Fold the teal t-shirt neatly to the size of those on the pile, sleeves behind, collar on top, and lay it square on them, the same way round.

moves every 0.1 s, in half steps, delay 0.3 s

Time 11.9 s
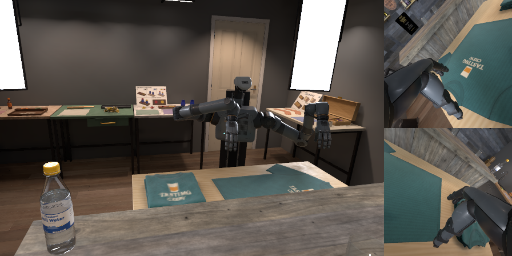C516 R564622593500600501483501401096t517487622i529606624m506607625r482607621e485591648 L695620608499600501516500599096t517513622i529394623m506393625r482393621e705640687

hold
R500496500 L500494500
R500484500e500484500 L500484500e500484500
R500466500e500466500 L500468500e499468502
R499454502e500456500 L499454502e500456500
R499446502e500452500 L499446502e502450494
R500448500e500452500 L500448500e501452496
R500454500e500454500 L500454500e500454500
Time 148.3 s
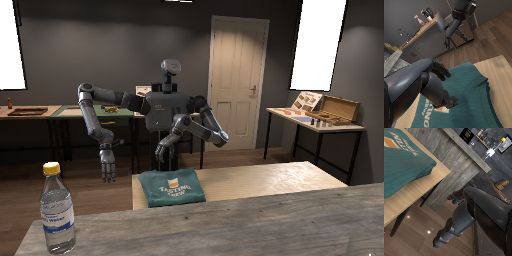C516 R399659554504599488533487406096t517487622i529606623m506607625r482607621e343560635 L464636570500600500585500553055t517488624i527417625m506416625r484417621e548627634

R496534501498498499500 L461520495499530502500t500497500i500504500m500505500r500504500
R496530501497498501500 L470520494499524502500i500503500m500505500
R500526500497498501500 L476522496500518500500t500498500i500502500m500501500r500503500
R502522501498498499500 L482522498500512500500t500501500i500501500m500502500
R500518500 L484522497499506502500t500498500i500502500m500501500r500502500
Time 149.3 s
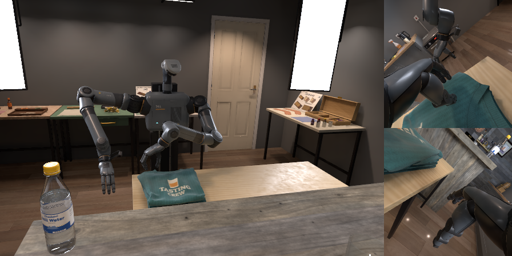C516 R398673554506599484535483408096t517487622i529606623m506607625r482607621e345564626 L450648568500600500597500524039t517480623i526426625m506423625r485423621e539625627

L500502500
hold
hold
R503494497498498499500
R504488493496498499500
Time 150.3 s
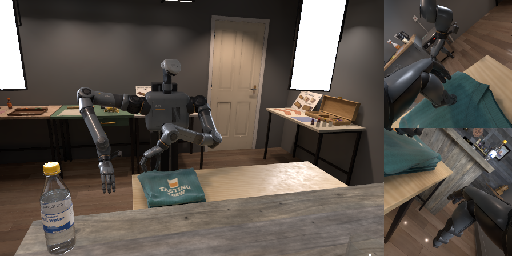C516 R399669551509597479537477410096t517487622i529606623m506607625r482607621e343565629 L450649567500600500597500523042t517482623i526425625m506424624r485423621e538626627

R510466482487498494500e491512520
R510468484489500496500e492512518
R510472484489500496500e493514515
R506478487491498497500e493512515
R505484491494498498500e494508511
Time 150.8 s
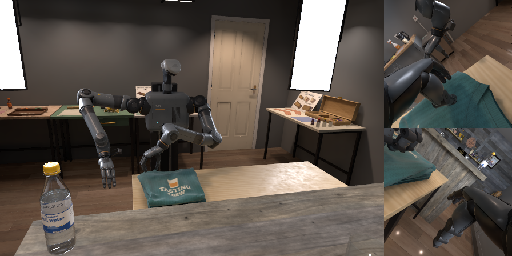C516 R402661547513595470537467413096t517487622i529606623m506607625r482607621e341568634 L450649567500600500597500523042t517482623i526425625m506424624r485423621e538626627

R502490494
R501496498499500497500
hold
R502500501
L500500500
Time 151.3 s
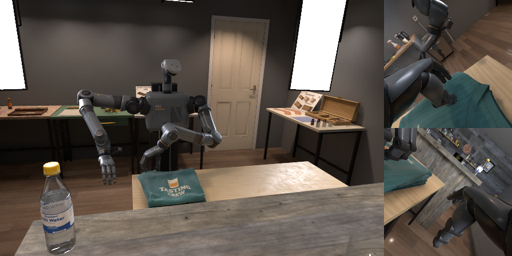C516 R403658545515593466537463415096t517487622i529606623m506607625r482607621e340570636 L450649567500600500597500523042t517482623i526425625m506424624r485423621e538626627

L499508504
L497516508t500499500i500501500r500501500
L497518508i500500499m500501500
L497518509i500500499
L497520509i500499500
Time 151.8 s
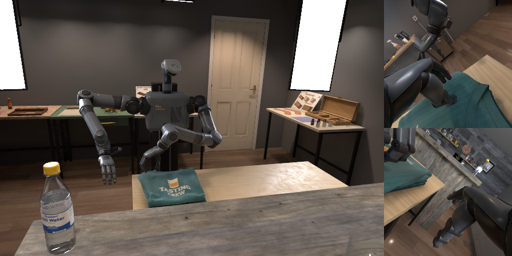C516 R403658545515593466537462415096t517487622i529606623m506607625r482607621e340570636 L450651568500600500597500523041t517482623i526425625m506424624r485424621e538626628

L497520508
L497518508t500496500i500502501m500501500
L497520509t499500500i500501500
L497520509
L499518508t500502500
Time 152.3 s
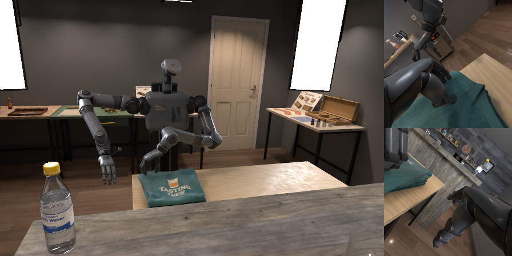C516 R403658545515593466537462415096t517487622i529606623m506607625r482607621e340570636 L449656570500600500597500523040t517481623i526424625m506425624r485424621e538629630

hold
L499504502
hold
hold
Lm500499500
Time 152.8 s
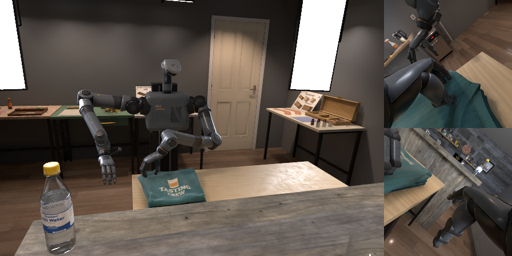C516 R403658545515593466537462415096t517487622i529606623m506607625r482607621e340570636 L448659572500600500597500523040t517482623i526425624m506425624r485424621e539630632

hold
hold
L500504500
L500506500
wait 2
Lm500500501
hold
Lm500499501
L500502500
hold
Lt500498500i500502500m500501500r500502500
Lt500495500m500502500r501507500
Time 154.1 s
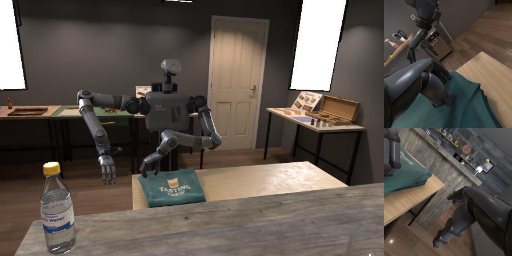C516 R403658545515593466537462415096t517487622i529606623m506607625r482607621e340570636 L448660572500600500597500523040t517482623i526425624m506425625r485424621e539630632

Lt501490498i500505499m500503499
Lt501487498i500506499m500504499
Lt501489498i500506499m500505499r500503500
L502502501i500504500r500503500
Lt500495499i500504500m500504500r500504500
L502502501t500497500m500504500r500504500
Li500503500
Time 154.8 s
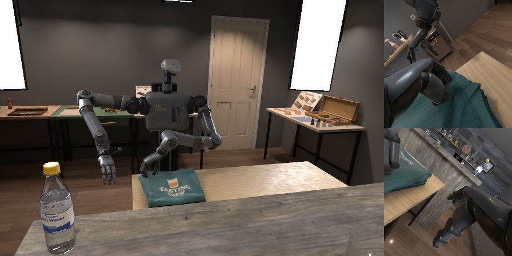C516 R403658545515593466537462415096t517487622i529606623m506607625r482607621e340570636 L448660572500600500597500523020t518468622i525433623m506430624r486432621e539630632

L504502501m500503500r500503500
Li500502500m500503500r500503500
Lr500504500
L504500501t500499500i500502500m500503500
Lt500497500i500503500m500503500
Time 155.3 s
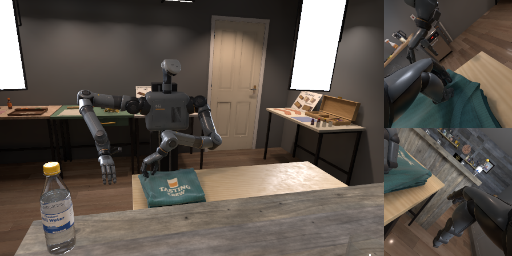C516 R403658545515593466537462415096t517487622i529606623m506607625r482607621e340570636 L449660572500600500597500523014t518465622i525436624m506434624r486436621e539631632

L504502501t500495499i500504499m500504499r500502500
L504502499t500491498i500506499m500505499r500502500
L504502499t501490497i500506498m500505499r500503500
L504502501m500504499
L504500501t501492497i500505498m500504499r500503500
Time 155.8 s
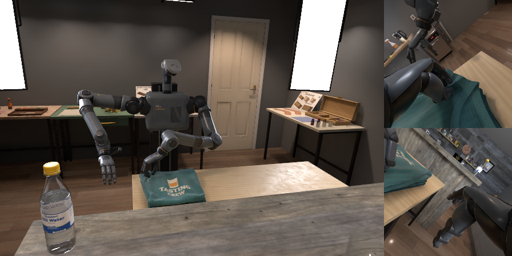C516 R403658545515593466537462415096t517487622i529606623m506607625r482607621e340570636 L449660572500600500597500523005t518461621i525440623m506438623r486439621e539631633

L506500502m500504499
L506502502t501490496i499507498m500505499r500502499
L506502500t502486494i499510497m500506498r500502499
L506502500t502482492i499512496m500507498
L506502500t503480490i499514495m500507497r500502500
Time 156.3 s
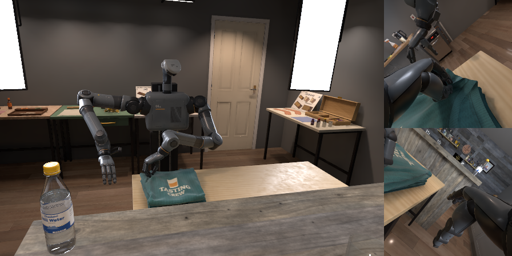C516 R403658545515593466537462415096t517487622i529606623m506607625r482607621e340570636 L450660573500600500597500523000t518457620i525442623m506441623r486442621e540631633

L506500502t503478489i499515494m500508497r500502500
L506500502t503478489i499516494m500509497r500502500
L506502502t504477489r500502500
Lt504477488i499517493m500509496
Li499518493m500510496r500502500
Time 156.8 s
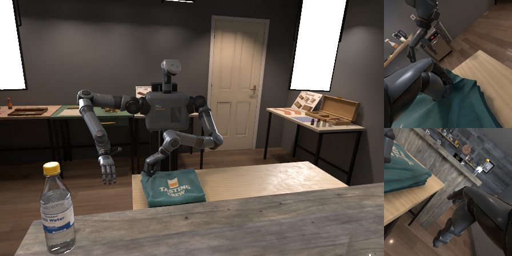C516 R403658545515593466537462415096t517487622i529606623m506607625r482607621e340570636 L452660573500600500597500523000t517456620i524442624m506442624r487445621e541631634

Lt504476488r500502500
hold
Lm500510496r500502500
Li498519491
Lt504475487i498519492m500511496r500502500
Lm500511495
hold
L503500499m500511495
L504496499i498520491
L504492499
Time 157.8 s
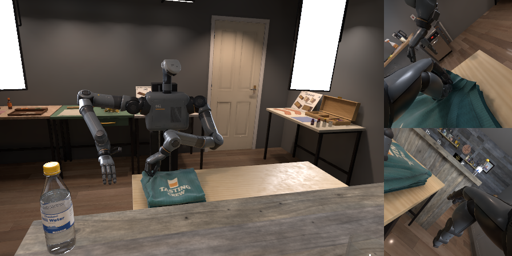C516 R403658545515593466537462415096t517487622i529606623m506607625r482607621e340570636 L452660573500600500597500523000t516456621i524443625m506443624r487448621e542631634

L506486500r500501500
L509482499
L511480498
L512478496
R499500502 L515478494
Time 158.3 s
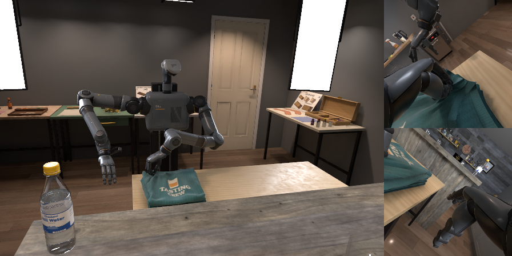C516 R403658545515593466537462415096t517487622i529606623m506607625r482607621e340570636 L454657573500600500597500523000t516456621i524443625m506444624r487449621e543630634

L517476493
L519474494
L523472489
L529474484
L532472481
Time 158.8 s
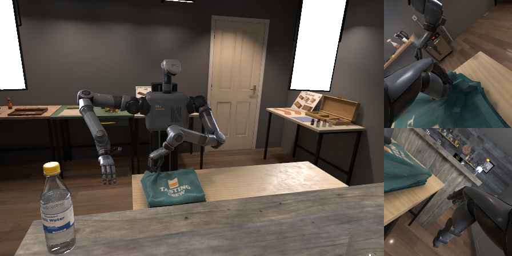C516 R403658545515593466537462415096t517487622i529606623m506607625r482607621e340570637 L458650571500600500597500523000t516456621i524443625m506444624r487449621e545628633

L532470481
L532472481
R500500500 L529474482
L527474484
L527476484
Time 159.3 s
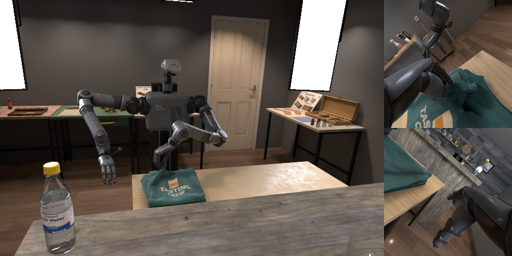C516 R403658545515593466537462415096t517487622i529606623m506607625r482607621e340570637 L467643566499600500597500523000t516456621i524443625m506444624r487449621e548624631

L526478486
L526478486
L523480487
L518482489499500497500
L513486492
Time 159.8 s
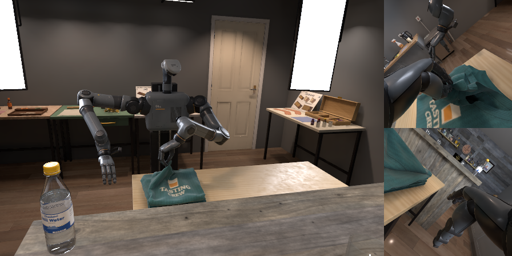C516 R403658545515593466537462415096t517487622i529606623m506607625r482607621e340570637 L474637562499600500597500523000t516456621i524443625m506444624r487449621e550620629

L511490493
L508494494
hold
hold
hold
